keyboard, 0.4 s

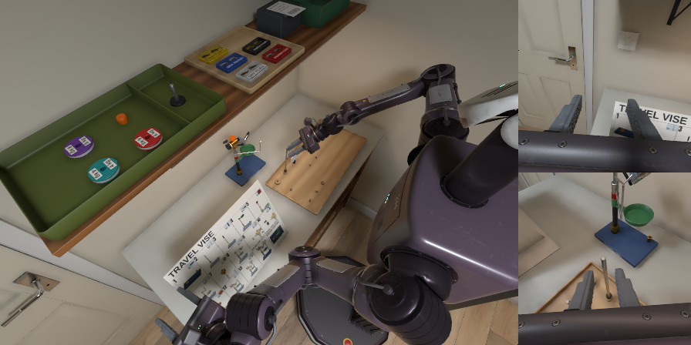R 99 818 693, -78 61 -12, -16 0 99, 28. L -221 610 73, -81 35 47, 50 1 87, 60. Base. Camera 988, -4 81 58, 100 5 0

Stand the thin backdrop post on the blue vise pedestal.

R> a14 f20 s1
